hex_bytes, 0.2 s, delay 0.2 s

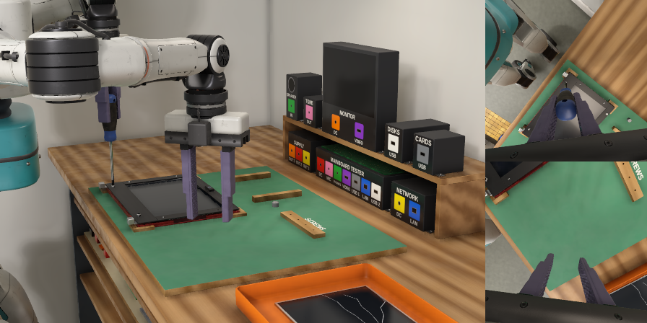R -60 391 1165, 0 100 0, 95 0 -30, 50. L -289 302 1561, 0 100 0, 36 -1 93, 31. Base. Camera 489, 0 25 97, 100 2 0

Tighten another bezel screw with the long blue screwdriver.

8008008008008008009C77FE7F88007F38009B8FF3800800800
